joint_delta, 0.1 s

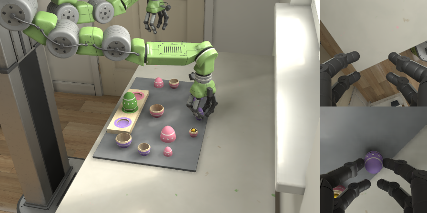R joints -19 48 20 16 32 -101 8, 643 -3 52, 0 0 -100, 74 67 0, 25, tips 19 -20 147, 18 21 147, -18 13 144, -18 -13 144. L joints 51 -20 88 44 59 -147 69, 341 513 156, 0 0 -100, -49 -87 0, 43, tips 18 30 147, 18 -29 146, -18 -29 146, -18 29 146. Torso joints 688. Base. Camera 800 -1234 946, -21 79 -57, 97 23 -3

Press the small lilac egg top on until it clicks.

R500503489501495510495485t500507498i500490497m500500500r500500500 L500501499499500500500501t500500500i500500500m500500500r500500500 B500500500
